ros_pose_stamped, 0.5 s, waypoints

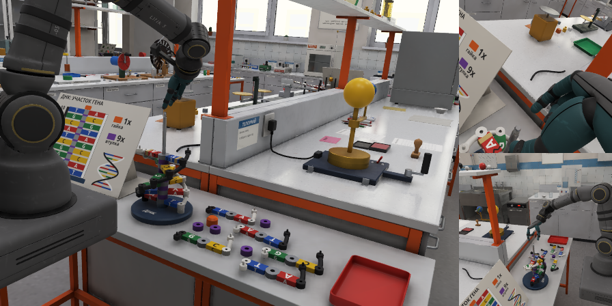R 469 27 318, -16 39 -91, 92 38 0, 25, tips 12 13 104, 12 65 105, 6 36 62. Base. Camera -341 -646 487, 83 49 -27, 52 -85 7
pose: {position: {x: 0.4695, y: 0.0268, z: 0.3180}, orientation: {x: -0.544, y: -0.811, z: -0.118, w: 0.180}}
gripper: {position: 0.0254}
thumb: {thumb_x: 0.0123, thumb_y: 0.0129, thumb_z: 0.1043}
index: {index_x: 0.0123, index_y: 0.0654, index_z: 0.1054}
middle: {middle_x: 0.0055, middle_y: 0.0363, middle_z: 0.0625}
base: {forward: 0.0000, left: 0.0000, turn_left: 0.000}

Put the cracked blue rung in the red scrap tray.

pose: {position: {x: 0.4697, y: 0.0349, z: 0.1810}, orientation: {x: -0.529, y: -0.821, z: -0.115, w: 0.182}}
gripper: {position: 0.0258}
thumb: {thumb_x: 0.0123, thumb_y: 0.0143, thumb_z: 0.1043}
index: {index_x: 0.0124, index_y: 0.0640, index_z: 0.1055}
middle: {middle_x: 0.0055, middle_y: 0.0364, middle_z: 0.0620}
